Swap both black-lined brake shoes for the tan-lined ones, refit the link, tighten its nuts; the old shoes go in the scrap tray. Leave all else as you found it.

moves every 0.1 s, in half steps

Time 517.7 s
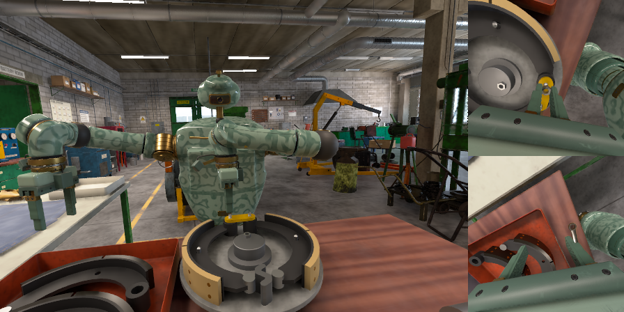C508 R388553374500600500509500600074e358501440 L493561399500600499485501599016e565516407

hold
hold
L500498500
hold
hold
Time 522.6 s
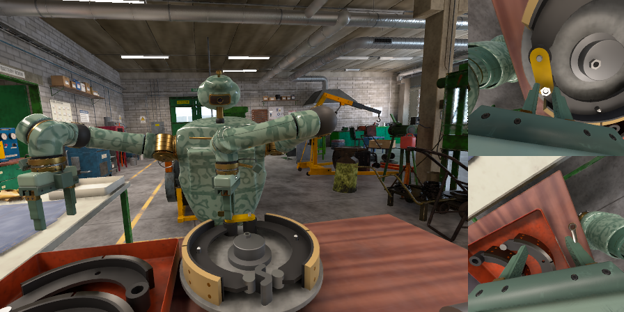C508 R388553374500600500509500600074e358501440 L493565399499600501485500401026e565499409

L500500500500386500500
L501500502498386499500
L501500502499386498500
L499500502500388500500
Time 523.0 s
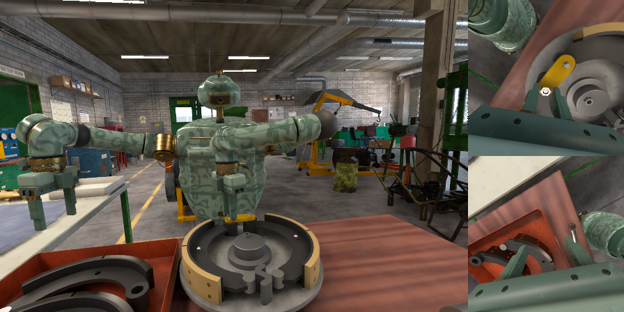C508 R388553374500600500509500600074e358501440 L493565399500600501564501423026e565502408

L500500500498388501500
L501500502498386499500
L501498502500386500500
L501500502500386500500
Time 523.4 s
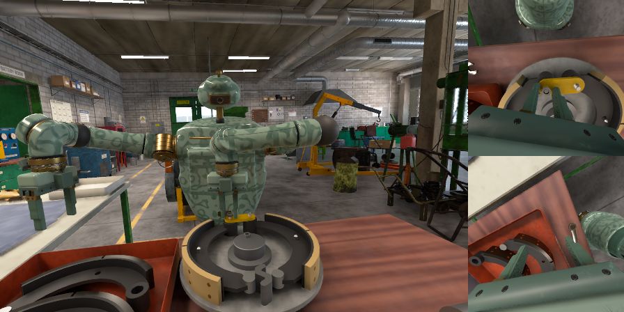C508 R388553374500600500509500600074e358501440 L493565399499600501600501496026e566506408

L500500500499386498500e501530496
L501500502499388498500
L501500502500388500500
L501500502498386501500
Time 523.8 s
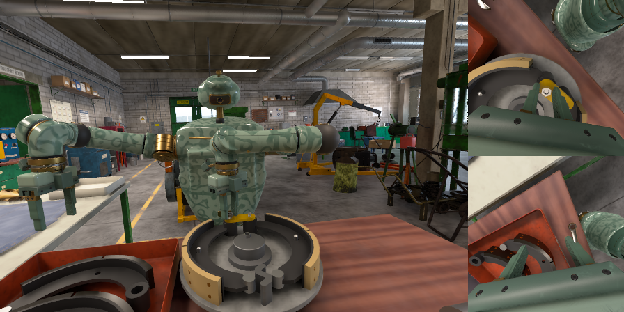C508 R388553374500600500509500600074e358501440 L493565398499600501570500571026e566512407

L501500502498386499500
L499500502499392498500
L498498501500412500500
L500498500500436500474
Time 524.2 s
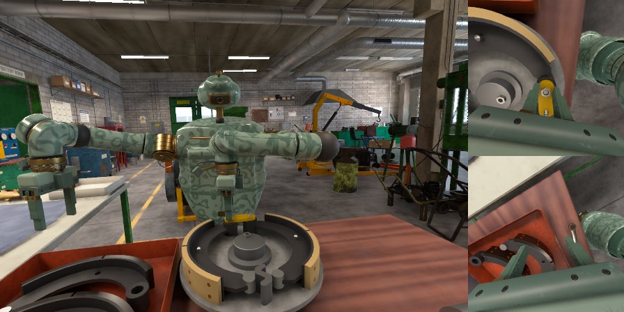C508 R388553374500600500509500600074e358501440 L493565398500600500501500600026e566517407

L501500502500464500500
hold
hold
hold
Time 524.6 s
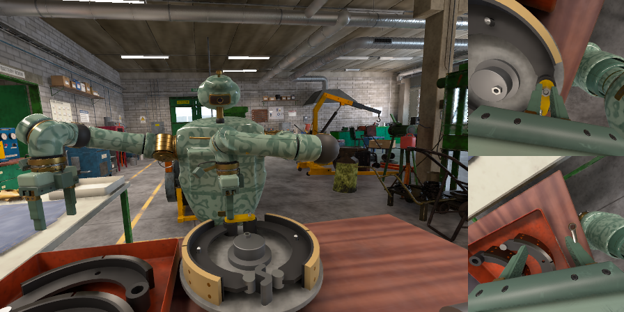C508 R388553374500600500509500600074e358501440 L493565399500600501485499599017e566518407

L500500500500546500500
L500500500500592500500
L500500500500612500500
L500500500500614500500
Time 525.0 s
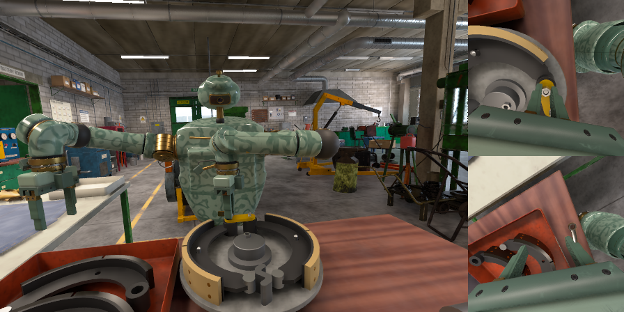C508 R388553374500600500509500600074e358501440 L493565399500600500538500593017e566514407

L500500500500614500500
L500500500502614499500
L499500498502614499500
L499500498500612500500
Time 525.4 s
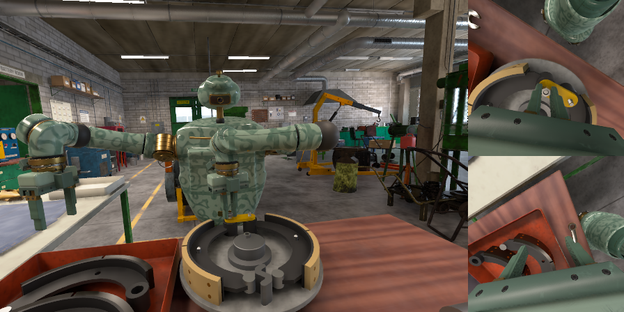C508 R388553374500600500509500600074e358501440 L493565399500600501594500533017e566508407

L499500498500612500500
L499500498501614502500
L499500498501614502500
L499500498501614502500
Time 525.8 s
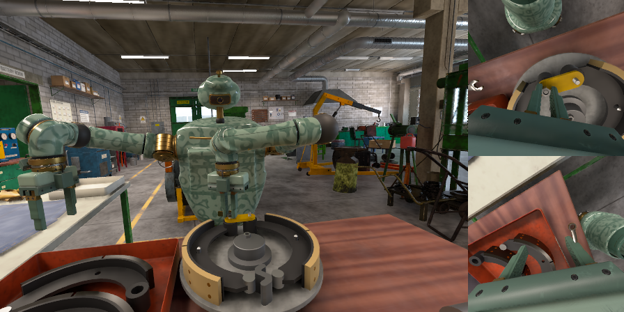C508 R388553374500600500509500600074e358501440 L493565399500600501588500453016e566504408

L499498498501614502500
L498498499501612502500
L498498499501612502500
L498498499501614502500
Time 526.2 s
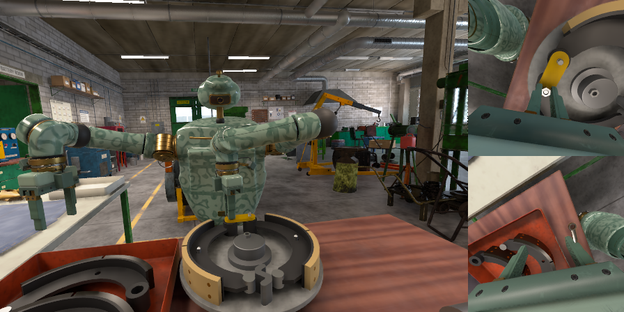C508 R388553374500600500509500600074e358501440 L494565399500600500524500403016e565500409

L498498499500614500500
L498498499502614499500
L498498499502614499500
L498498499500614500500
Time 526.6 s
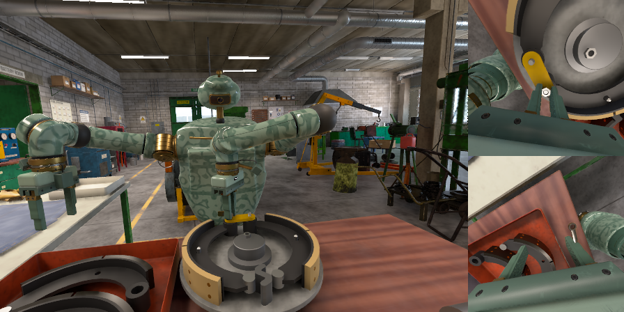C508 R388553374500600500509500600074e358501440 L494565399500600500444500417016e565496410

L498498501500614500500
L498498501500612500500
L498498501500612500500
L498498501502610499500
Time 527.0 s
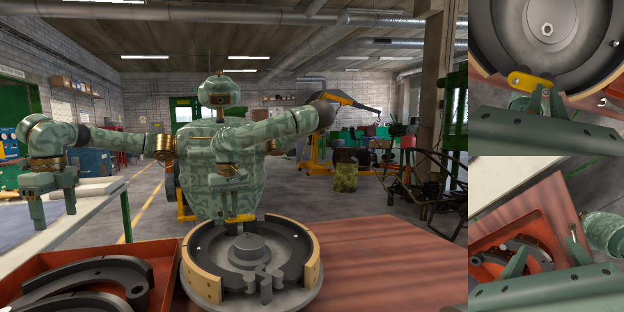C508 R388553374500600500509500600074e358501440 L493565399500600500401500486016e564494410

L500498500502590499500
L500498500500564500510
L500498500500536500500
L500498500500506500500
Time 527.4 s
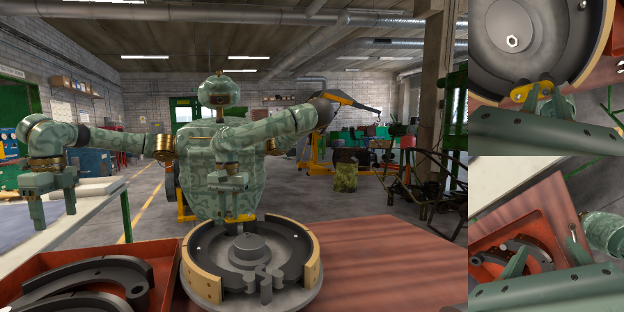C508 R388553374500600500509500600074e358501440 L493565398500600500407500536026e563492411

L501500502500456500500
L501500502500410500500
L501498502500390500500
L500498500498386501500
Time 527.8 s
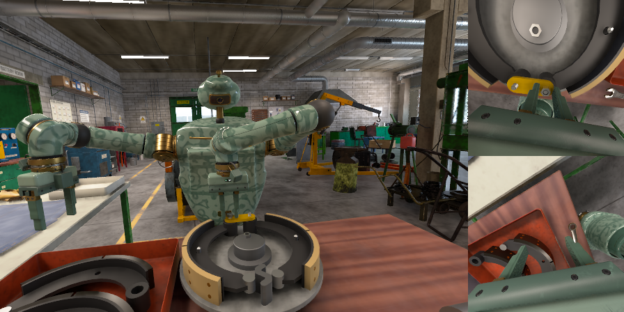C508 R388553374500600500509500600074e358501440 L493565399500600501401500484026e564494410

L500500500498386501500
L501500502500388500500
L501500502500388500500e503520495
L501498502500386500500
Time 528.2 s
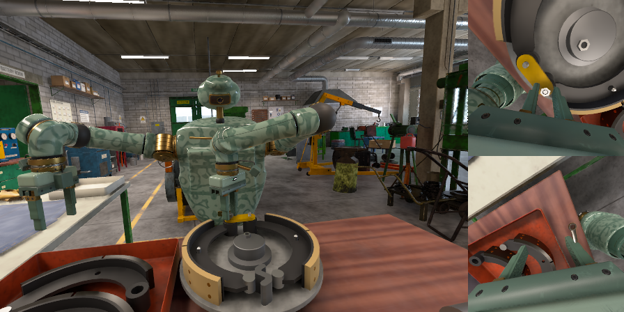C508 R388553374500600500509500600074e358501440 L493565398499600501446500416026e565497410

L501500502499386498500
L498500501498386499500
L498500501498386501500
L501498502498388501500
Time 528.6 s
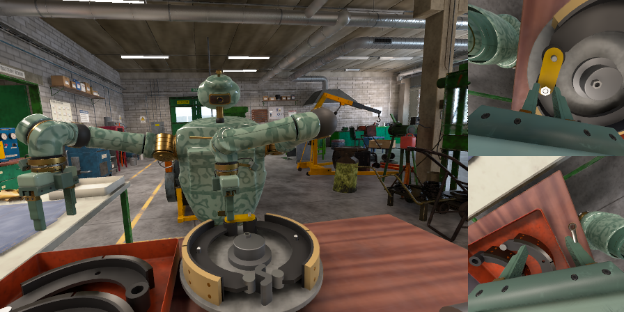C508 R388553374500600500509500600074e358501440 L493565398500600500527500404026e565500409

L502500501500388500500
L501500502500386500500
L501498502500386500500
L501500502499388498500
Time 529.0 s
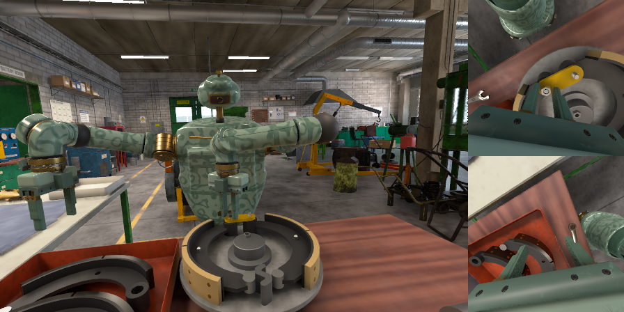C508 R388553374500600500509500600074e358501440 L493565399499600501590501455026e566504408

L500500500499388498500
L500500500499386498500
L501498502498386501500
L501500502498386501500
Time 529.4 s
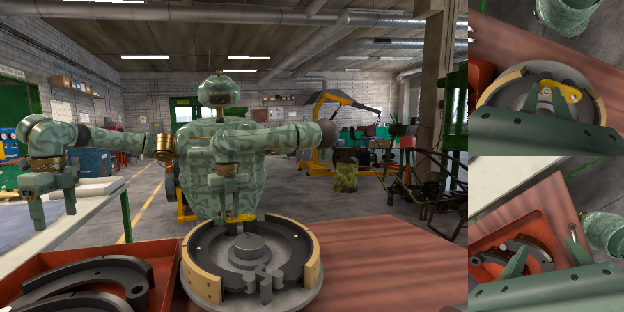C508 R388553374500600500509500600074e358501440 L493565398500600501593500537026e566508407

L501500502500386500500
L499500502499388498500
L501500502499388498500
L500498500499390498500
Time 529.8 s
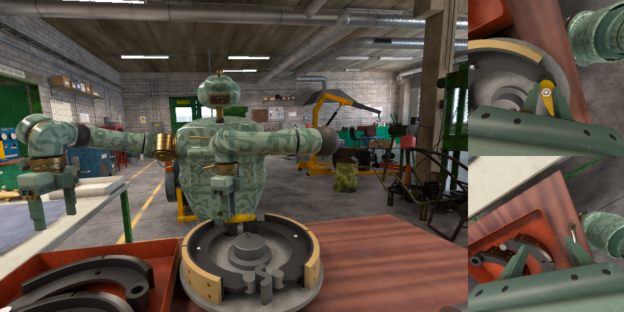C508 R388553374500600500509500600074e358501440 L493565399500600500535500594026e566514407

L501500502500410500500
L499500502498436501474
L501498502498466501500
L501498502500488500500
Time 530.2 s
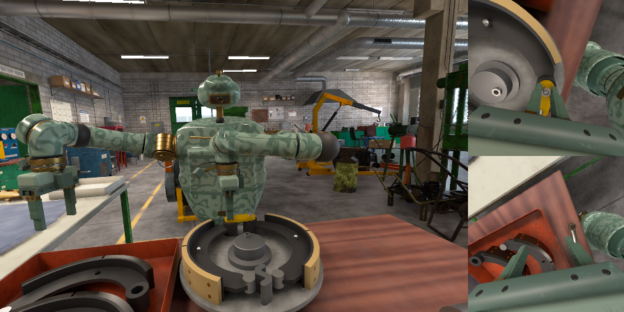C508 R388553374500600500509500600074e358501440 L493565399499600500486500599017e566517407

hold
hold
hold
hold
L500498500500546500500
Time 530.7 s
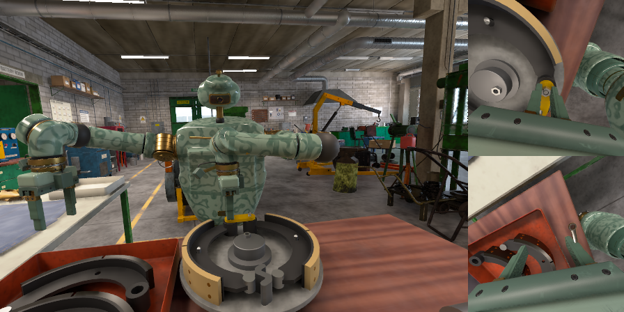C508 R388553374500600500509500600074e358501440 L493565399499600500489500599017e566517407

L500498500500594500500e500482500
L500498500500612500500
L500498500500612500500
L500498500502612499500
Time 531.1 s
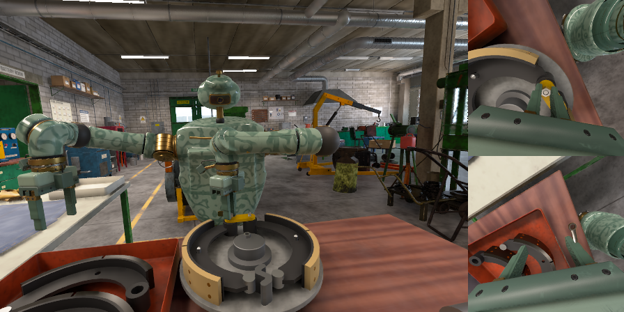C508 R388553374500600500509500600074e358501440 L493565399499600500565500576017e566513407

L500498500502614499500
L499498498500614500500
L499498498500614500500
L499498498500614500500
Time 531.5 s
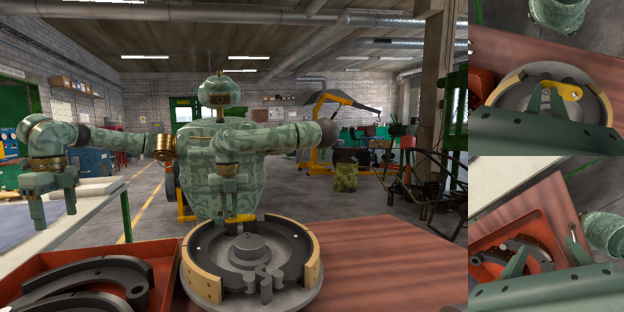C508 R388553374500600500509500600074e358501440 L493565399500600501600500503017e566507408

L499498498500612500500
L499498498501612502500
L499498498501614502500
L499498498501614502500
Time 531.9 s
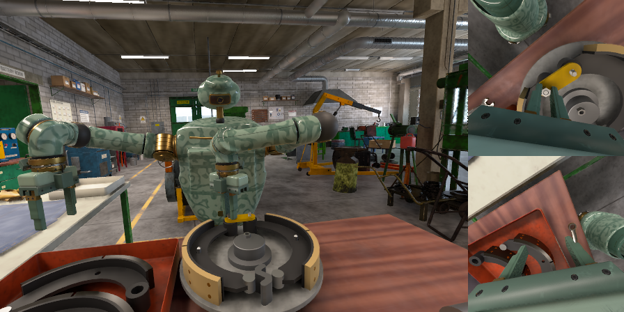C508 R388553374500600500509500600074e358501440 L494565399500600500569500428017e566503408

L498498499501614502500
L498498499501614502500
L498498499502614501500
L498498499502614499500
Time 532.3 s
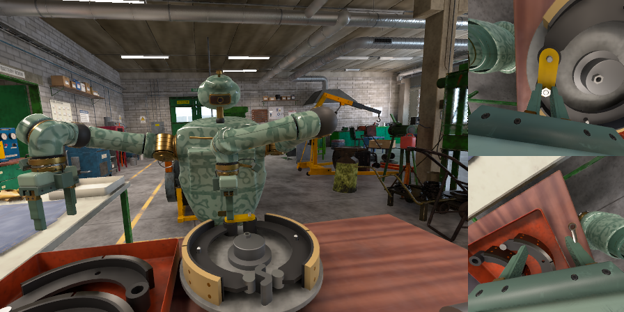C508 R388553374500600500509500600074e358501440 L494566399500600500492500400017e565499409

L498498499500612500500
L498498499500612500500
L498498499500614500500
L498496501502614499500
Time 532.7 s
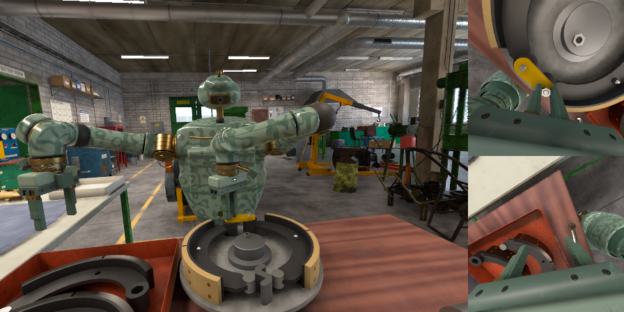C508 R388553374500600500509500600074e358501440 L494566399500600500421500439017e564496410

L498496501502614499500
L498496501502614499500
L498496501500610500500
L498496501500590500500
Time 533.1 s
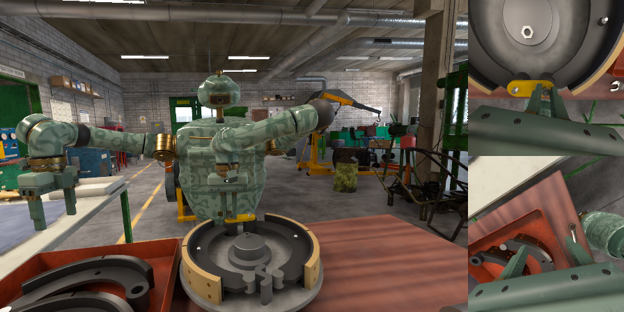C508 R388553374500600500509500600074e358501440 L493566399500600500401500515017e563493410

L500496500500564500510
L500496500500534500509
L501498502500504500500
L501500502500456500500
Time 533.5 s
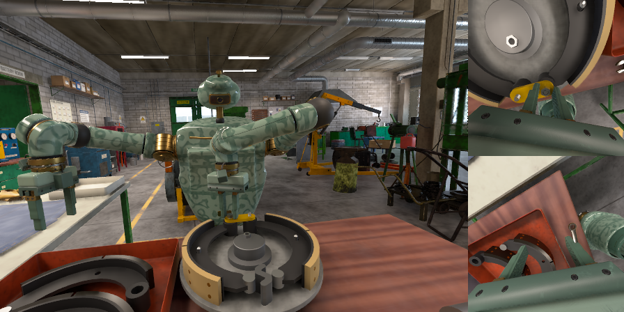C508 R388553374500600500509500600074e358501440 L493565399500600500405500531026e563492411

L501500502500412500500
L500500500500390500500
L500500500500386500500
L501500502500386500500
